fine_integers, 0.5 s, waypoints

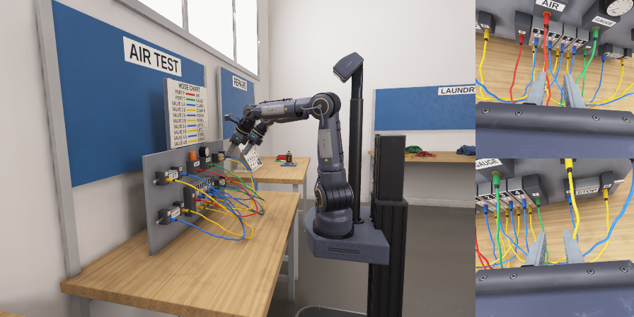R 523 -200 330, 57 9 -82, 1 -99 -11, 26. L 521 69 365, 57 -21 -79, 0 -97 26, 26. Base. Camera 98 1299 511, 30 -95 -14, -96 -29 -3
52274,-19977,32954,-28974,394,-9068,2592,52056,6894,36538,27545,1196,8683,2606,0,0,0

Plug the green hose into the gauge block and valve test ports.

done
